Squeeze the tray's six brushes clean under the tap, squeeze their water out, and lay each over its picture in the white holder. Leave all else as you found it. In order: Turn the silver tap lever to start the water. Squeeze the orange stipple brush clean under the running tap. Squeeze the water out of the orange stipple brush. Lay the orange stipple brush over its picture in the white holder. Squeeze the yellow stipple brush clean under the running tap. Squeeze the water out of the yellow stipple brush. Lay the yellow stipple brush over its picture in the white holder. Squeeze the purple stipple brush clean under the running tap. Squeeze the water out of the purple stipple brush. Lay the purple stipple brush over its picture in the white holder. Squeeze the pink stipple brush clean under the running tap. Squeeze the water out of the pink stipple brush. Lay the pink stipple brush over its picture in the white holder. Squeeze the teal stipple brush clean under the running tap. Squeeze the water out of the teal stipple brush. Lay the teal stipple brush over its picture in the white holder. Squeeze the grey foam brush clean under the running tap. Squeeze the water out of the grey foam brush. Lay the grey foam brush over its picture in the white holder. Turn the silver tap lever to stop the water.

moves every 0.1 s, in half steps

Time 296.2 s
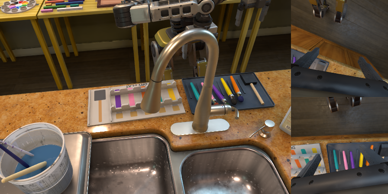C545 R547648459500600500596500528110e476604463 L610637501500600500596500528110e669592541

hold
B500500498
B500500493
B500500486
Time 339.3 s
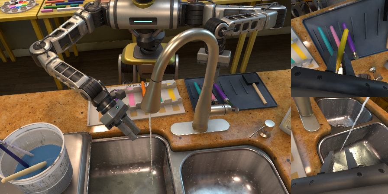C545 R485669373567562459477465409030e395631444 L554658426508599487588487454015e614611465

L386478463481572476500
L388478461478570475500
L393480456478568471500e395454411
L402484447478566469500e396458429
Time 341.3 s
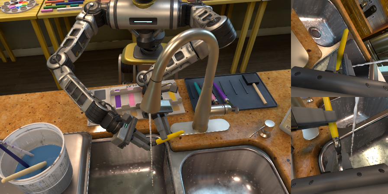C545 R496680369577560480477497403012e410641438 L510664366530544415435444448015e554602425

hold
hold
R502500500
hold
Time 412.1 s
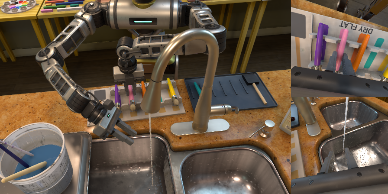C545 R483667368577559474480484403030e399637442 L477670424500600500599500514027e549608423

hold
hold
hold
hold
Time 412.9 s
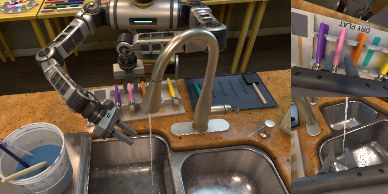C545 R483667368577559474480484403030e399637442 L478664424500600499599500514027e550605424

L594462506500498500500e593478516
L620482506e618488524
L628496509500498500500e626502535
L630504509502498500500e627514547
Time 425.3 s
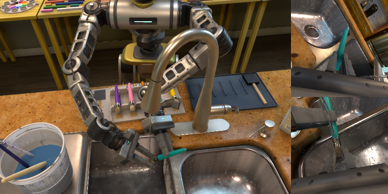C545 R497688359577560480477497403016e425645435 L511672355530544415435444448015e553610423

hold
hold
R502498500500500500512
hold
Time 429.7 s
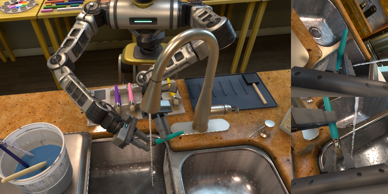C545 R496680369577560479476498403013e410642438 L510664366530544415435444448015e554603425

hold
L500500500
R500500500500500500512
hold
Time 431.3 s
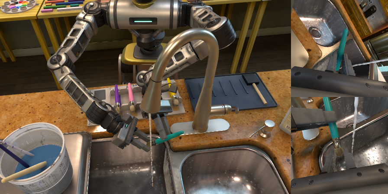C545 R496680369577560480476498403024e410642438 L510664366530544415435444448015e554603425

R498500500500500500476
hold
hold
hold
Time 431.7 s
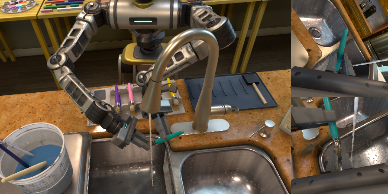C545 R496680369577560480476498403012e410642438 L510664366530544415435444448015e554603425

hold
hold
hold
hold
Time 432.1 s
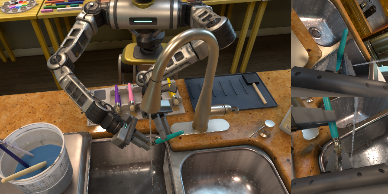C545 R496680369577560480476498403012e410642438 L510664366530544415435444448015e554603425

hold
hold
R500500500500500500518
hold
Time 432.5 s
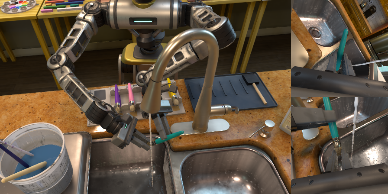C545 R496680369577560480476498403024e410642438 L510664366530544415435444448015e554603425

hold
hold
R492494503
R479482507
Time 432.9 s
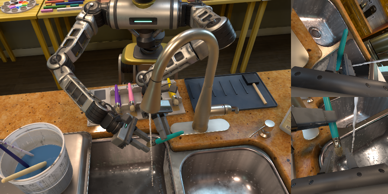C545 R495680369577560480476498403030e409642438 L510664366530544415435444448015e554603425

R463470509 L499494506503496508500
R453462508 L498486514511488523500
R454464506 L497476525517476538500
R464472503 L496470533523468549500
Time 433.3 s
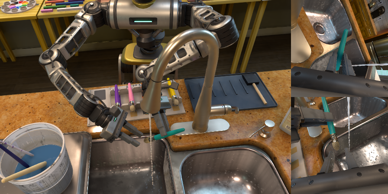C545 R486673371577560479476498403030e402638441 L509662369530554422450439439015e558602425

R478482501 L496470543526462555500
R490492499 L497474551526456557500e531494508
L496484557525450553500
L494492563527448549500
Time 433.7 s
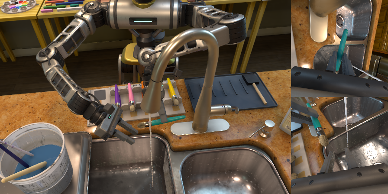C545 R483670371577560480476498403030e400637442 L508656379524578443499441419015e565601427

L495500567526444545500
L496502571524442541500
L496504573523438537500e521510503
L494504573523436535500e521506505
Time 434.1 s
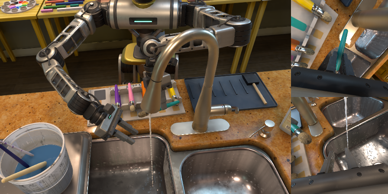C545 R483670371577560480476498403030e400637442 L507656395515593467550464421015e570604428

L494504575522434531500
L496502575522430525500
L496504573521428521500
L496510573521428517500
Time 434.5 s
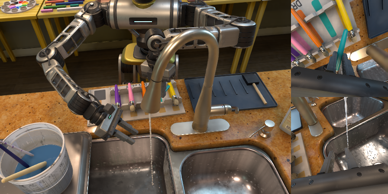C545 R483670371577560480476498403030e400637442 L506657411507599488588488454015e574606428

L496518571518428514500
L495522565515430510500e515508504
L495522555513440508500e513504504
L498518543509454505500
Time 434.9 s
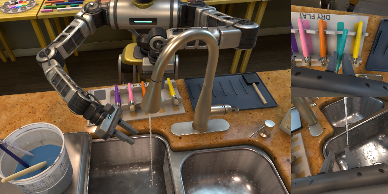C545 R483670371577560480476498403030e400637442 L505661425501600501600499501015e577608429

R500500500 L500514526506470503500
hold
hold
hold
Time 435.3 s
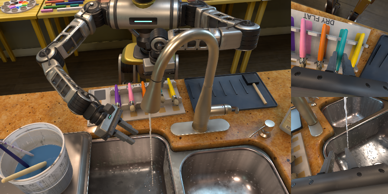C545 R483670371577560480476498403030e400637442 L505663428499600504599500514015e578609429

L500516502
L498532502500498498500
L500534502
L500526500500500500512
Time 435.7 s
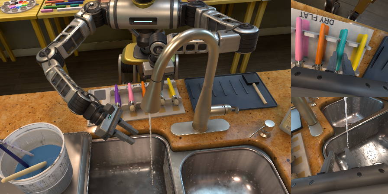C545 R483670371577560480476498403030e400637442 L505668428500600504599499515015e577612429

L500514500
hold
hold
hold
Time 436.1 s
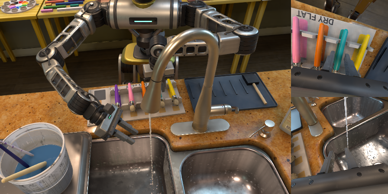C545 R483670371577560480476498403030e400637442 L505670428500600504599500515027e577613429

hold
hold
hold
hold
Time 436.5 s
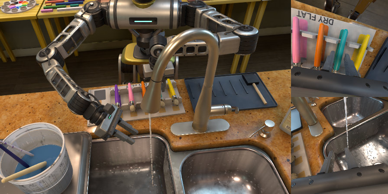C545 R483670371577560480476498403030e400637442 L505670428500600504599500515027e577613429

hold
hold
hold
hold
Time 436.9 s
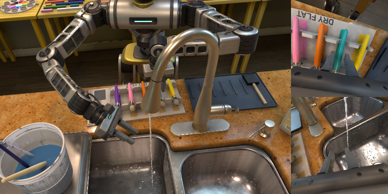C545 R483670371577560480476498403030e400637442 L505670428500600504599500515027e577613429

hold
hold
hold
hold
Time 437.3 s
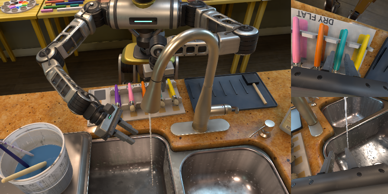C545 R483670371577560480476498403030e400637442 L505670428500600504599500515027e577613429

hold
hold
hold
hold
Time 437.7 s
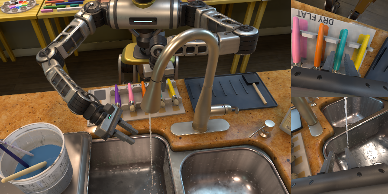C545 R483670371577560480476498403030e400637442 L505670428500600504599500515027e577613429

hold
hold
hold
hold
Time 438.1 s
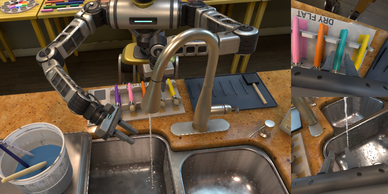C545 R483670371577560480476498403030e400637442 L505670428500600504599500515027e577613429

hold
hold
hold
hold
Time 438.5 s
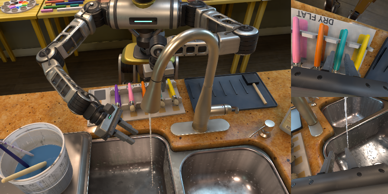C545 R483670371577560480476498403030e400637442 L505670428500600504599500515027e577613429

hold
L502468500
L508440497498506500494
L536442495496534503500
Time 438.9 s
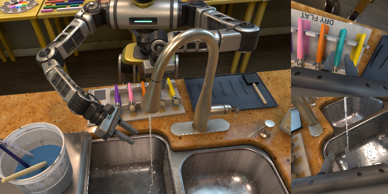C545 R483670371577560480476498403030e400637442 L506663428500600504599500513021e578610429

L566464495499562504500
L582484495499576506500
L582498495497578506500
L582502495497580504500e574516557
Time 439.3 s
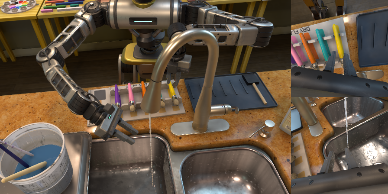C545 R483670371577560480476498403030e400637442 L521659427497600503593504463021e594612439

L582502495496580503500
L582502497494580503500
L582502497495580505500
L584502495495580505500
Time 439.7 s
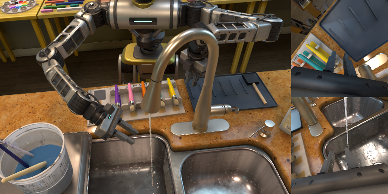C545 R483670371577560480476498403030e400637442 L539659426495600501557504418021e608616453

L584502495494580503500
L582502495494580503500
L580500495494580503500
L582502495492580503500
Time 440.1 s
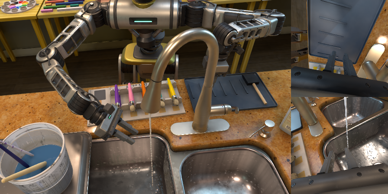C545 R483670371577560480476498403030e400637442 L557659425493600501501501400021e617619469

L582502497492580503500
L582502497492580501500
L582502495490580501500
L584500495490580503500
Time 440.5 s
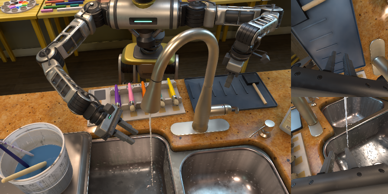C545 R483670371577560480476498403030e400637442 L575660425491600500446495416021e621620482

L584500495490580501500
L582502495490580501500
L582504495490580501500
L588514496490574501500
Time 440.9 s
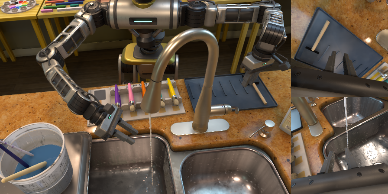C545 R483670371577560480476498403030e400637442 L593660424489599500409489461021e622620491

L590524496490564501500e503504524
L572532496494540501500e502506516
L548532498e503504508
L524520499e503500504
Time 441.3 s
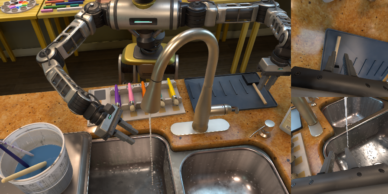C545 R483670371577560480476498403030e400637442 L609666423487599499401487491021e622621495

L508508499e502500502
Le500500500
L500500500
L498502500
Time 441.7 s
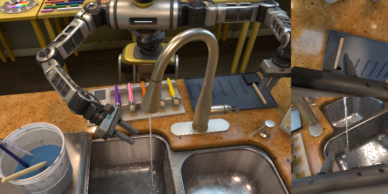C545 R483670371577560480476498403030e400637442 L610667423487599499401487490021e622621495

L496520503
L494538503500498498500
L496540503
L498532502
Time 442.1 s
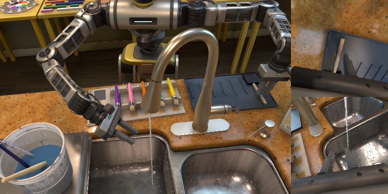C545 R483670371577560480476498403030e400637442 L609673424488599499401488490021e622621496

L498518500
L500508500
hold
hold
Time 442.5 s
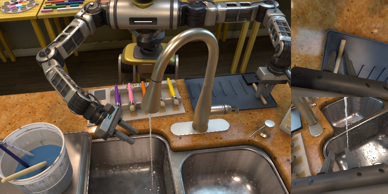C545 R483670371577560480476498403030e400637442 L609676424488599499401488490021e622621496

L500500500500500500479
hold
hold
hold
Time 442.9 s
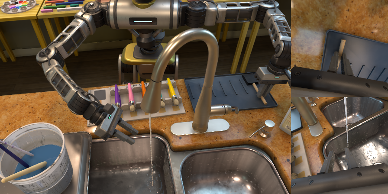C545 R483670371577560480476498403030e400637442 L609676424488599499401488490010e622621496

hold
hold
hold
hold
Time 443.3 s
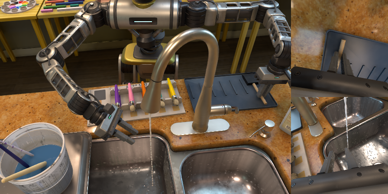C545 R483670371577560480476498403030e400637442 L609676424488599499401488490010e622621496

hold
hold
hold
hold
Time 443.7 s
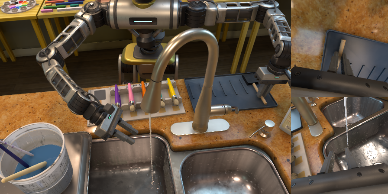C545 R483670371577560480476498403030e400637442 L609676424488599499401488490010e622621496

hold
hold
R498496500496498501534 L500468500
R494490503490498503500 L492438501500498500500
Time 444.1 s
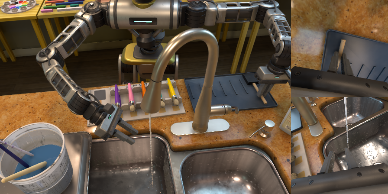C545 R483670371577560479477497403030e400637442 L609674424488599499401488490010e622621496

R491484505486498504500 L456428504500488500500
R489482506485496506500 L416436507498476498500
R489480506483496506500 L390450509497468496500
R489478506483496506500 L378464510496466497500
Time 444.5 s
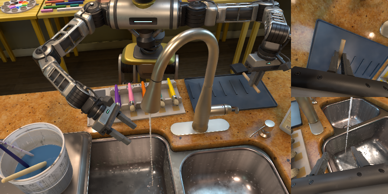C545 R481666372575560474479485403064e396635444 L593660425491599495404490475010e622621494

R489480506482496504500e479482511 L374472511494464497500
R488480504482496504500e481484511 L376474509494464497500
R488482504485496506500 L376474507492464497500
R490484503486498504500 L375474503487464496500e472480395
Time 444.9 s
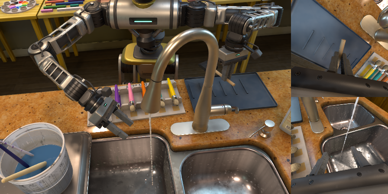C545 R478662373574560469483472406064e392632446 L567654427496599487413491451010e620620480

R493488505488498504500 L376474493483462494500e455468375
R494490503492498503500 L378474478481462494500e431460362
R498494500 L380478464479462497500
L381478456477462497500e391444378
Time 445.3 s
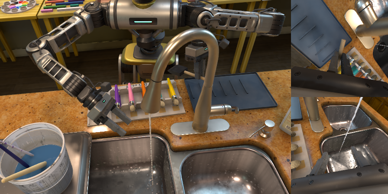C545 R477660374573559466485466407064e390631447 L540649422506596474429486431010e606612451

L386480445473462496500e377430400
L394482432469462494500e373426424
L411490411463462495500e378432450
L433496392459460495500e392454464
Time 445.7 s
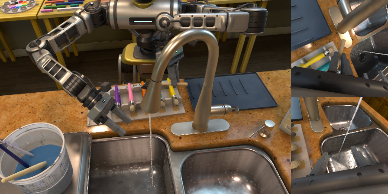C545 R477660374573559466484466407064e390631447 L518645408520588457449472419010e579597434

L465504376457462498500e418484473
L491516370459468497500e440508478
L504538382465474497500e455526478
R504502501 L505556402471480498500
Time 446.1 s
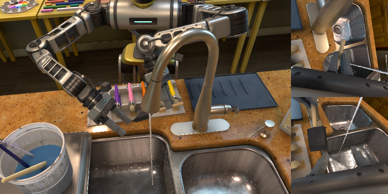C545 R477660374573559466485466407064e390631447 L514649382536572441468449420010e564597428

R519516504 L504562437482488498500
R541536505 L502556471
R560550498 L503536490
R569558491 L502514498
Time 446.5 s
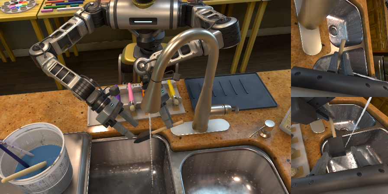C545 R485666374573559466485466407064e395634444 L514659373540567437472443423010e560604425

R559550486
R541534486
R519516491
hold
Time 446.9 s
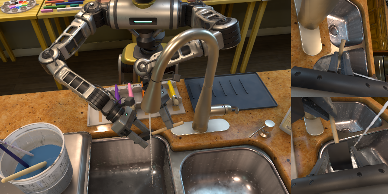C545 R495674371573559466485466407064e403638440 L514660373539567437472443423010e560604425

R500500498
hold
hold
R500500502498500500460
